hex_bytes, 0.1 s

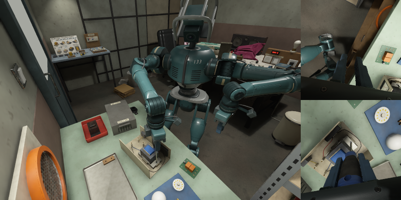R 10 500 393, 1 100 0, 24 0 -97, 31. L 314 490 464, 0 100 0, -72 0 -69, 18. Base. Camera 662, -2 56 83, 100 3 0

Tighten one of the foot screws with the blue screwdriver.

8057FD7F98048037D9FFF800800800800800800D71800800800
